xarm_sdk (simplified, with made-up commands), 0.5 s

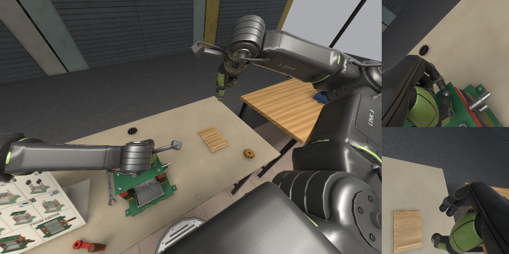R 414 -335 1156, 1 1 -100, 82 -57 1, 38, tips 15 21 124, 23 74 125, 6 73 125, -10 40 66, -21 39 59. L 388 -26 956, -1 0 -100, -99 14 1, 2, tips 17 -34 106, 18 -58 108, 7 -45 63, -11 -43 56, -22 -42 51. Base. Head -28 47. Camera 92 -39 1423, 60 -32 -73, -47 -88 0
right.set_servo_cartesian([414.1, -334.9, 1155.8, 179.7, -0.6, 55.1])
right.set_gripper_position(337)
right.move_thumb(15.3, 20.6, 124.4)
right.move_index(23.4, 73.8, 125.1)
right.move_middle(6.2, 73.5, 125.2)
right.move_ring(-9.6, 40.1, 66.2)
right.move_little(-21.0, 39.5, 59.3)
left.set_servo_cartesian([387.7, -26.5, 956.0, 179.4, 0.0, -97.9])
left.set_gripper_position(20)
left.move_thumb(16.6, -34.2, 105.7)
left.move_index(18.4, -57.8, 108.2)
left.move_middle(6.7, -45.2, 63.4)
left.move_ring(-10.5, -42.8, 56.4)
left.move_little(-22.0, -42.2, 51.0)
base.move(0.0, 0.0, 0.0)
head.move(-28.0, 47.0)

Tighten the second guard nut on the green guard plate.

right.set_servo_cartesian([414.3, -335.0, 1155.7, 179.7, -0.7, 55.1])
right.set_gripper_position(335)
right.move_thumb(15.1, 20.7, 124.4)
right.move_index(23.3, 73.7, 125.0)
right.move_middle(6.2, 74.0, 125.2)
right.move_ring(-9.6, 40.2, 65.8)
right.move_little(-20.8, 39.5, 59.4)
left.set_servo_cartesian([388.2, -28.4, 955.0, 179.4, -0.5, -151.2])
left.set_gripper_position(0)
left.move_thumb(18.0, -42.3, 102.5)
left.move_index(20.3, -47.9, 102.9)
left.move_middle(6.6, -45.0, 63.8)
left.move_ring(-10.2, -42.7, 56.9)
left.move_little(-21.4, -41.9, 51.4)
base.move(-0.1, 0.1, 0.0)
